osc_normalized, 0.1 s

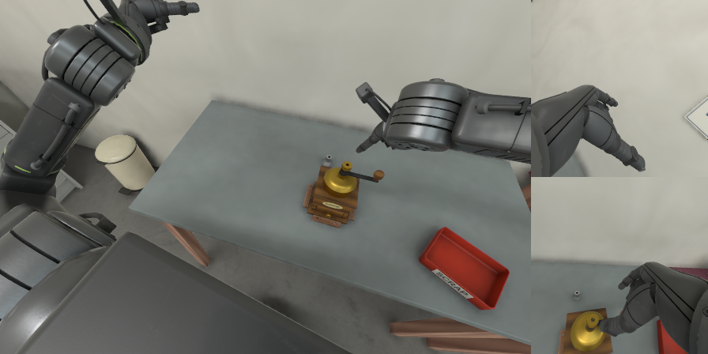R 515 -27 294, 18 32 -93, 88 -47 1, 38, tips 13 5 105, 13 73 106, 5 37 62, -8 34 56, -18 33 50. L 469 367 503, 93 -38 1, -37 -92 -7, 60, tips 13 11 103, 13 -88 104, 5 -37 63, -9 -33 55, -18 -33 50. Base. Camera 119 33 626, 53 25 -81, 43 -90 0

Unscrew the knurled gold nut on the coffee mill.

[0.014, 0.030, -0.042, -0.099, 0.055, -0.001, 0.07, 0.000, 0.000, 0.000, 0.000, 0.000, 0.000, 0.000, 0.000, 0.000, 0.000, 0.000, 0.000, 0.000, 0.000, 0.000, 0.000, 0.000, 0.000, 0.000, 0.000, 0.000, -0.50, 0.000, 0.000, 0.000, 0.000, 0.000, 0.000, 0.000, 0.000, 0.000, 0.000, 0.000, 0.000, 0.000, 0.000, 0.000, 0.000, 0.000, 0.000]
